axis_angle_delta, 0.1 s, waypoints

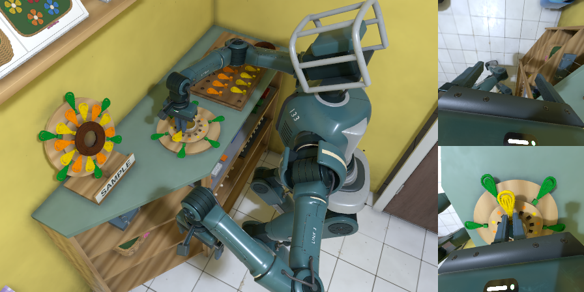R 495 13 870, 0 1 -100, 98 -18 0, 10. L 309 445 935, 0 -1 -100, 91 -40 0, 110. Base. Camera 192 827 1840, 12 -61 -78, -97 -23 3

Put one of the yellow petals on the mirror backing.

right position: 0.0 0.0 -1.2; rotation: -0.06 -0.58 -0.81 0.6; gripper: 0.0
left position: 0.0 0.0 -0.1; rotation: 0.77 -0.34 -0.55 0.5
base: 0.0 0.0 0.0
